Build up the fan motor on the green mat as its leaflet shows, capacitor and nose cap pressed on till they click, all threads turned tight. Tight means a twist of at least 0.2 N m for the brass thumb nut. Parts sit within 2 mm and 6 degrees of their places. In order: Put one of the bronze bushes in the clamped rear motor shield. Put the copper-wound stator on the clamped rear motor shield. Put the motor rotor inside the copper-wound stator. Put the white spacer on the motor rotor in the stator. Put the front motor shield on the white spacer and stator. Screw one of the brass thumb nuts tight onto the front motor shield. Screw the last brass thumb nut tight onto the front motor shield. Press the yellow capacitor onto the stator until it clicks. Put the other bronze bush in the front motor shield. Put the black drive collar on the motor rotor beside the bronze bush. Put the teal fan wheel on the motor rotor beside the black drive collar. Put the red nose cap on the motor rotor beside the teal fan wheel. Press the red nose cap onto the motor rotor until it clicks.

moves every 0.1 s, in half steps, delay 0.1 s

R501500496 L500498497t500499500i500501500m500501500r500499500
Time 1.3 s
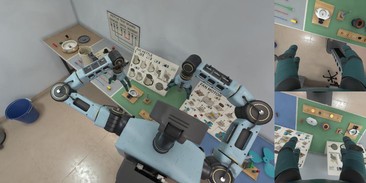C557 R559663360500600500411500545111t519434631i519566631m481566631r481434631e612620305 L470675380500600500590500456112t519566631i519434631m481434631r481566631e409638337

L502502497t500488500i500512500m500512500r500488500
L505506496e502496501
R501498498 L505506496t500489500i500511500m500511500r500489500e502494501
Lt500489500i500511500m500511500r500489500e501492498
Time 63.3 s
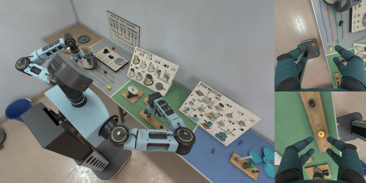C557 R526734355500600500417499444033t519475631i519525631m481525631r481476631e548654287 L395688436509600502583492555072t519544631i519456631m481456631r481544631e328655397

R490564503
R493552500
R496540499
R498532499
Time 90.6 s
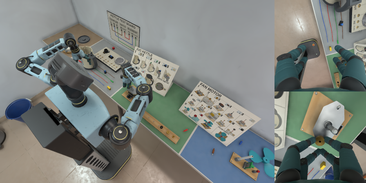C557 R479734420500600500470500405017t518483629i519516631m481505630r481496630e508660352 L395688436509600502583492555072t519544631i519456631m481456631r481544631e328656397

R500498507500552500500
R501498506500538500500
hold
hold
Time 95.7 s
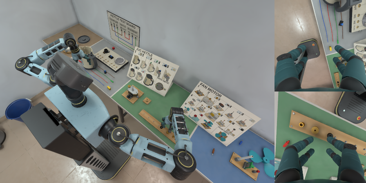C557 R559738331500600501406499534033t518475631i519525631m481524631r481476631e542654262 L395688436509600502583492555072t519544631i519456631m481456631r481544631e328655397

hold
R501504496
hold
hold
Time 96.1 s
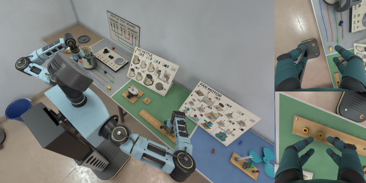C557 R560741329500600500407500536033t518475631i519525631m481524631r481476631e542654262 L395688436509600502583492555072t519544631i519456631m481456631r481544631e328655397

hold
hold
R497500500
hold
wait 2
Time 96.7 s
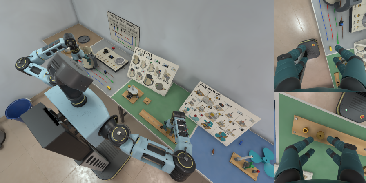C557 R560742329500600500407500536033t518475631i519525631m481524631r481476631e542655262 L395688436509600502583492555072t519544631i519456631m481456631r481544631e328655397

R498516499
R498532499
R498540499
R498534499
R498522499
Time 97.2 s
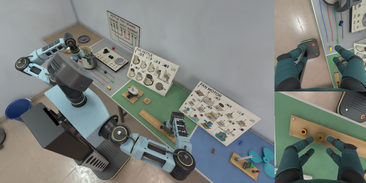C557 R560747329500600500407500536033t518475631i519525631m481524631r481476631e543656264 L395688436509600502583492555072t519544631i519456631m481456631r481544631e328655397

hold
hold
hold
Rt500505500i500495500m500496500r500505500
Rt500510500
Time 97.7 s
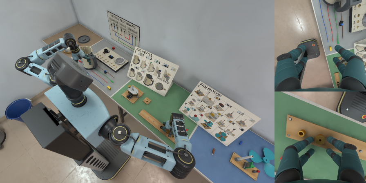C557 R560749329500600500407500536033t518475631i519525631m481524631r481476631e543656265 L395688436509600502583492555072t519544631i519456631m481456631r481544631e328655396

Rt500504500i500495500m500496500
Rt500505500i500495500m500496500r500505500
Rt500499500i500499500m500496500r500505500
Rm500496500
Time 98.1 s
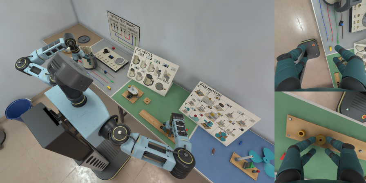C557 R560749329500600500407500536022t518482631i519520632m481520631r481481631e543656264 L395688436509600502583492555072t519544631i519456631m481456631r481544631e328655397

Rt500501500i500497499m500499500r500501500
Rt500506498i500490497m500494498r500506498
Rt500510497i500484495m500489496r500511496
Rt500512496i500482493m500486494r500514494
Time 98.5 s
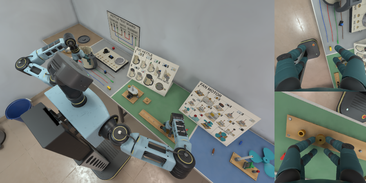C557 R560749329500600500407500536020t518482631i519519631m481515630r481486630e543656264 L395688436509600502583492555072t519544631i519456631m481456631r481544631e328655397

Rm500490496
Rt500512496i500482493m500494497
hold
hold
R495476504500502500500
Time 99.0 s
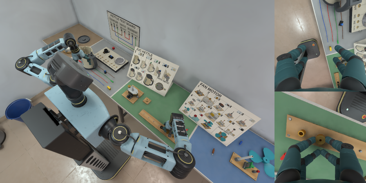C557 R560749329500600500407500536019t518483631i519518631m481507627r481494627e543656264 L395688436509600502583492555072t519544631i519456631m481456631r481544631e328655397

R489454512500506500500
R471440538500518500500
R452440564500530500500
R431444594500542500500e525482567
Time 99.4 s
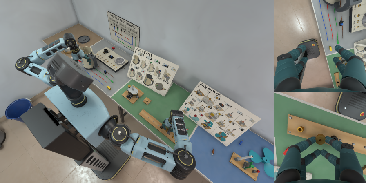C557 R556740335500600500410500545019t518483631i519518631m481507627r481494627e543655266 L395688436509600502583492555072t519544631i519456631m481456631r481544631e328655396

R419448609500550500500e527480591
R412454619500554500500e524482607
R406460620500556500500e517486616
R407464623502556501500e508488629
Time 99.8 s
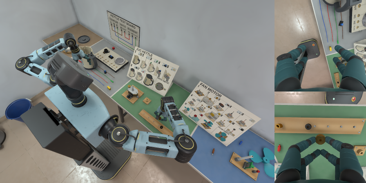C557 R541732355501600499429501570019t518483631i519518631m481507627r481494627e548652283 L395688436509600502583492555072t519544631i519456631m481456631r481544631e328655397

R407468623502556501500e497488633
R408472624502556501500
R406476624502556501500
R406480624503558502500
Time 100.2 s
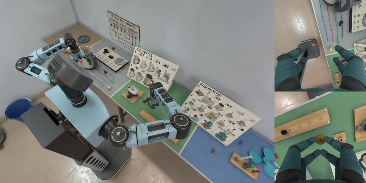C557 R525727377501600499457502590019t518483631i519518631m481507627r481494627e546650307 L395688436509600502583492555072t519544631i519456631m481456631r481544631e328656397

R406486624504558501500e448506631
R412492616503554500500e440508622
R420500605503548500500e435512609
R439508580504538501500e445514579
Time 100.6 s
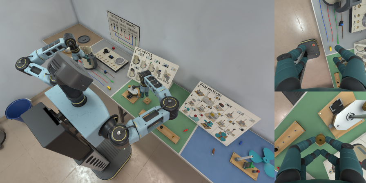C557 R509725398501600498489502599019t518483631i519518631m481507627r481494627e535651329 L395688436509600502583492555072t519544631i519456631m481456631r481544631e328655396

R460516553504526501500
R481514525
hold
hold
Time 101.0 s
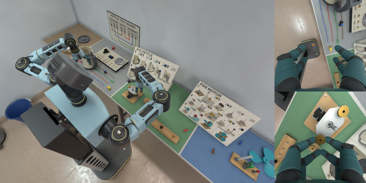C557 R503728405500600500500500600019t518483631i519518631m481507627r481494627e530653336 L395688436509600502583492555072t519544631i519456631m481456631r481544631e328655396

hold
hold
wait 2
R502498497
hold
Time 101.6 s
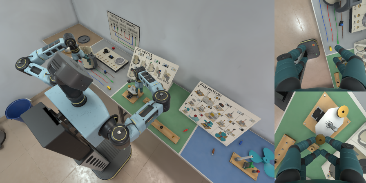C557 R503728405500600500500500600019t518483631i519518631m481507627r481494627e530653336 L395688436509600501583492555072t519544631i519456631m481456631r481544631e328655396

hold
hold
R500510497
R499522494
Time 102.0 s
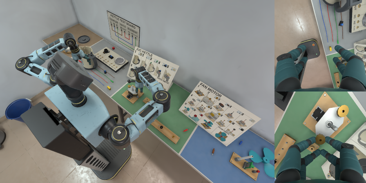C557 R504728405500600500500500600019t518483631i519518631m481507627r481494627e530654336 L395688436509600501583492555072t519544631i519456631m481456631r481544631e328655396

R499530494
R500526497
R500516497
hold
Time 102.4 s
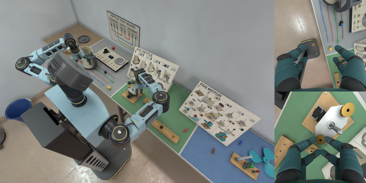C557 R504733405500600500500500600019t518483631i519518631m481507627r481494627e530656336 L395688436509600501583492555072t519544631i519456631m481456631r481544631e328655396

hold
R497500490500544500500
R498500483500588500500e504496498
R493500480500620500500e505494496
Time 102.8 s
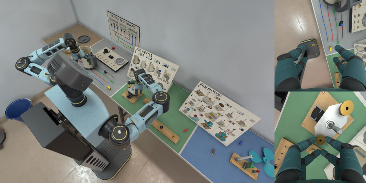C557 R503733404500600500522500598019t518483631i519518631m481507627r481494627e530656335 L395688436509600501583492555072t519544631i519456631m481456631r481544631e328655396

R490500480500620500500e504496495 Le502500504
R492500487500586500500e502498497
R496500492
hold
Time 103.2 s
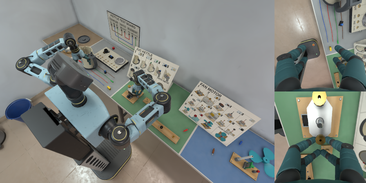C557 R502733402500600500571500571019t518483631i519518631m481507627r481494627e531655335 L395688436509600501583492555072t519544631i519456631m481456631r481544631e328655397

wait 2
R501502498t500508497i500486495m500497499r500503499
Rt500503499i500495499m500499500r500501500
R501504498t500499500i500501500m500501500r500499500
R497502498t500497500i500503500m500503500r500497500
R476502499t500497500i500504500m500504500r500496500
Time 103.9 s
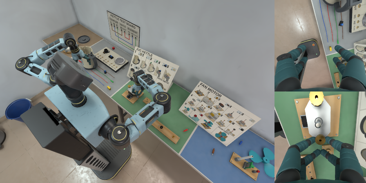C557 R502733402500600500571500570020t518482631i519519631m481508627r481494627e531655335 L395688436509600502583492555072t519544631i519456631m481456631r481544631e328655397

R456498499
R471498488
R502498474i500498499
R530498460i500496499
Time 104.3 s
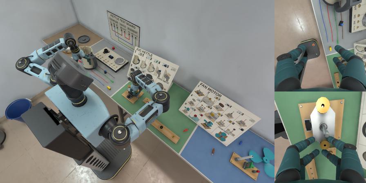C557 R497733401501600500571500570032t518479631i519528632m481511627r481490627e531655335 L395689436509600501583492555072t519544631i519456631m481456631r481544631e328655396

R541498459i500492498
R551498486i500488498
R553498523i500487498e495504506
R526500545i500494499m500504501r500495501e477506530
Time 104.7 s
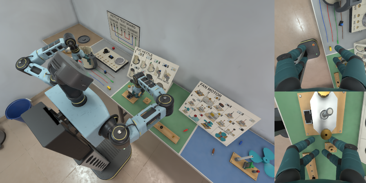C557 R505733397500600500571500570028t518479631i519523631m481512627r481490627e534655331 L395688436509600502583492555072t519544631i519456631m481456631r481544631e328655396

R492500547i500499500m500507503r500492503e468502539
R469500541m500508503r500491503
R458496539
R452500511t502509499i500502501
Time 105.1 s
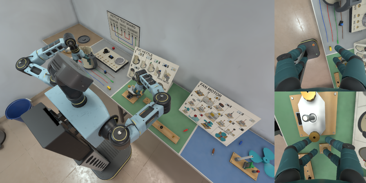C557 R504733404500600499570501571033t517471632i519520630m481518630r481482630e528656337 L395688436509600502583492555072t519544631i519456631m481456631r481544631e328655396

R449500474t502510498
R475500451t501504499
R507498448t500499500m500501501r500499501
R531498453r500498501
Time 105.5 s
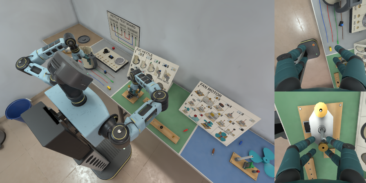C557 R497733402501600500571499571027t519480631i519524632m481520630r481480630e531655335 L395689437509600501583492555072t519544631i519456631m481456631r481544631e328655396

R541500456i500493498
R550500488i500487498m500501500e515498481
R553498523i500487497e494498508
R526498545i500495499
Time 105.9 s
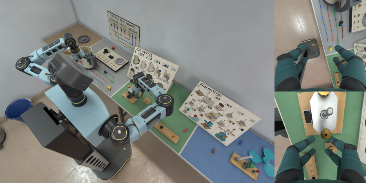C557 R505733397500600500571500570028t519478631i519522631m481521631r481479631e534655331 L395688436509600502583492555072t519544631i519456631m481456631r481544631e328655396

R492500547i500501500
R469500541i500502501
R458498539t501504499
R450498510t501510498
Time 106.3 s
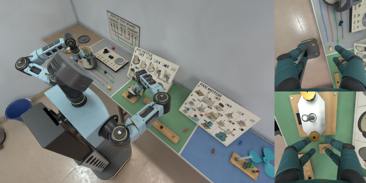C557 R504733404500600499571500571035t518470632i519521631m481521631r481479631e528656337 L395688436509600502583492555072t519544631i519456631m481456631r481544631e328655396

R448500476t501511498
R474500452t500504499
R507498448t500500501
R532498451t500498501e531488466
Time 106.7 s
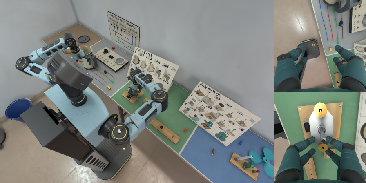C557 R497733402501600500571499571026t519480630i519523632m481521631r481479631e531655335 L395689436509600501583492555072t519544631i519456631m481456631r481544631e328655396

R541500456
R550500488t500499500i500488498
R551498522i500488497
R527498543i500495499
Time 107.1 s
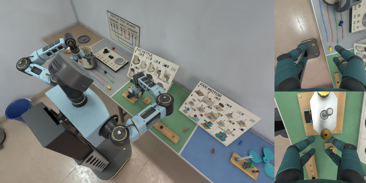C557 R505733397500600500571500570028t519479631i519523632m481521631r481479631e534654331 L395688436509600502583492555072t519544631i519456631m481456631r481544631e328656397

R493500545i500499500
R469500541500500500500i500502500
R458498539i500502500
R449498511t501509498
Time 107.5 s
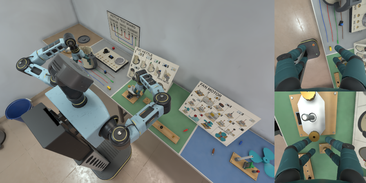C557 R504733404500600499571501571034t518470633i519521631m481521631r481479631e529656337 L395688436509600502583492555072t519544631i519456631m481456631r481544631e328656397

R448500476t501511498e502486497
R474500452t500505499
R509498449t501500500
R531498453t500498500
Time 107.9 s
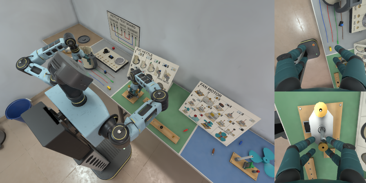C557 R497733402500600500571500571027t519481631i519524631m481521631r481479631e530654336 L395689437509600501583492555072t519544631i519456631m481456631r481544631e328655396

R541500456i500494499
R548500486i500488498
R551500522i500488498
R526500545i500496499
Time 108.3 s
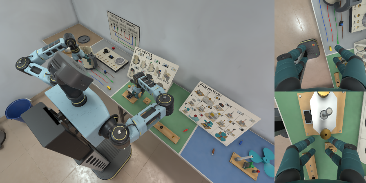C557 R505733397500600500571500570028t519479631i519523631m481521631r481479631e534655331 L395688436509600502583492555072t519544631i519456631m481456631r481544631e328655396

R493500545
R469498541i500502501
R457498537t501504500
R449498511t501509499e480496523
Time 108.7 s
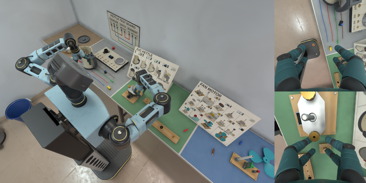C557 R504733404500600499571501571034t518470632i519521631m481521631r481479631e529657337 L395688436509600502583492555072t519544631i519456631m481456631r481544631e328655396

R448500476t501510498e502484497
R474498452t500504499e521486479 Le500500500
R509496449t501500500e529488469
R531498453t500498501
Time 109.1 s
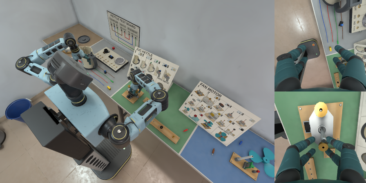C557 R497733402500600500571500571027t519480631i519524632m481521631r481479631e530654335 L395689437509600501583492555072t519544631i519456631m481456631r481544631e328655396

R543500457i500493498
R550500488i500488498
R551500522i500487497
R525500544i500496499
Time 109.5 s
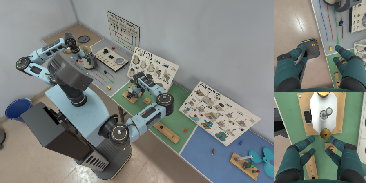C557 R505733397500600500571500570028t519478631i519523631m481521631r481479631e534654331 L395688436509600502583492555072t519544631i519456631m481456631r481544631e328655396

R493500545i500499500
R469498541i500502501
R458498539t501504499
R449498511t501509498e480498523
